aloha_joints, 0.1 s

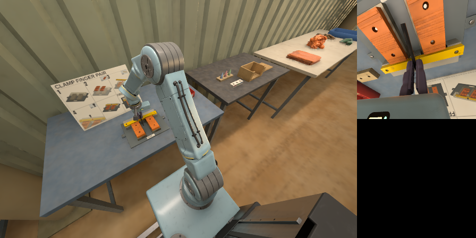R joints 3 33 16 104 -26 53 12, 551 72 88, -1 0 -100, 12 99 -1, 5. Torso joints 501. Base. Camera 5 142 636, 55 -36 -76, -55 -84 0
[0.054, 0.570, 0.280, 1.823, -0.458, 0.918, 0.217, 0.07, 0.501, 0.000, 0.000, 0.000]

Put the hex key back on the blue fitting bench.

[0.069, 0.552, 0.289, 1.817, -0.447, 0.941, 0.195, 0.00, 0.501, 0.000, 0.000, 0.001]
